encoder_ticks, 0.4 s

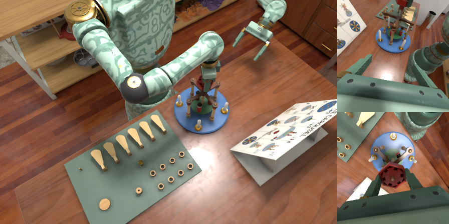R joints 86 17 -86 99 -136 112 0, 432 -25 986, 1 0 -100, -70 71 0, 61. L joints 49 59 -53 87 -86 86 70, 454 255 945, -6 -77 -63, -100 9 0, 110. Torso joints 362. Base. Camera 716 -517 1765, -35 33 -88, 75 66 -5
3023,2245,1064,3176,496,3322,2052,61,2602,2717,1442,3037,1066,3029,2848,110,362,0,0,2048

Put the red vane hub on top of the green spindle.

3012,2245,1058,3174,490,3311,2056,51,2602,2717,1442,3037,1067,3029,2848,110,362,0,0,2048
